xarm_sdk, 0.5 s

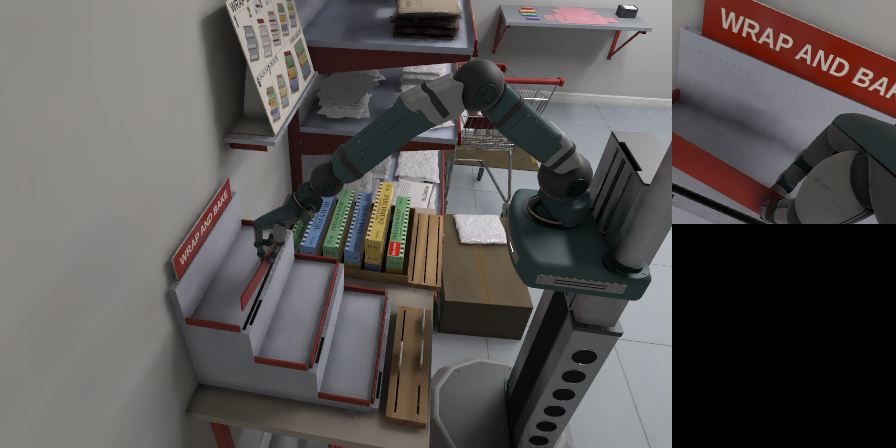R 718 243 1122, 8 35 -93, 99 -11 5, 0, tips 15 39 124, 17 54 126, 6 44 68. Base. Camera 407 986 1845, 15 -77 -62, -98 -19 -1
arm.set_servo_cartesian([718.0, 242.9, 1122.1, 176.9, -20.8, 84.9])
arm.set_gripper_position(0)
arm.move_thumb(15.4, 38.9, 124.4)
arm.move_index(16.6, 54.0, 125.6)
arm.move_middle(6.1, 44.1, 67.6)
base.move(0.0, 0.0, 0.0)

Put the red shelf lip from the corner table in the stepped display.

arm.set_servo_cartesian([719.7, 245.9, 1093.0, 177.7, -20.6, 84.7])
arm.move_thumb(15.9, 43.9, 122.8)
arm.move_index(17.4, 49.3, 123.8)
arm.move_middle(6.0, 44.0, 68.3)
